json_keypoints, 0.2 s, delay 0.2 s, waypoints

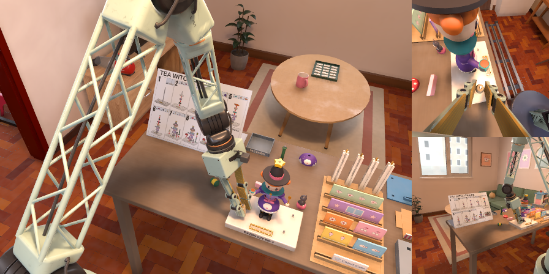R 541 -305 63, -13 -42 -90, -95 30 0, 27. Camera -125 -415 956, 70 27 -66, 38 -92 3
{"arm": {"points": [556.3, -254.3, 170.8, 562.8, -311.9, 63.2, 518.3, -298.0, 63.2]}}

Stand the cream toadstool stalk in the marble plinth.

{"arm": {"points": [556.7, -254.4, 165.0, 560.7, -311.2, 57.2, 520.6, -298.3, 57.2]}}
